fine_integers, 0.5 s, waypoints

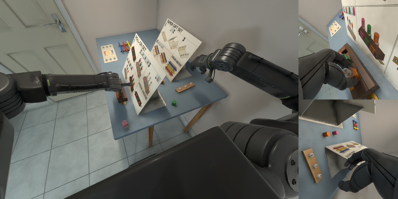R 422 -440 190, 18 -50 -84, 94 35 0, 36, tips 13 15 104, 20 64 105, 5 63 105, -9 34 55, -18 33 50. L 557 -13 59, 0 0 -100, -100 1 0, 19, tips 13 -23 105, 20 -55 105, 5 -55 105, -8 -36 47, -18 -35 43. Base. Camera 120 -30 540, 53 -22 -82, -38 -92 0
42214,-43954,19001,15123,21691,-4428,3577,1259,1527,10422,2035,6386,10533,514,6341,10512,-861,3389,5546,-1770,3315,4966,55731,-1288,5912,22048,-22371,-30,1938,1313,-2276,10460,1996,-5462,10536,540,-5487,10539,-825,-3572,4706,-1843,-3487,4253,0,0,0

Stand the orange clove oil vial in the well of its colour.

42176,-43948,18997,15124,21693,-4424,3562,1255,1486,10421,2029,6322,10529,511,6344,10509,-868,3396,5503,-1739,3317,4964,55725,-1317,5870,21955,-22463,-30,2162,1304,-2121,10458,1981,-5631,10543,545,-5651,10545,-839,-3505,4694,-1816,-3490,4244,0,0,0
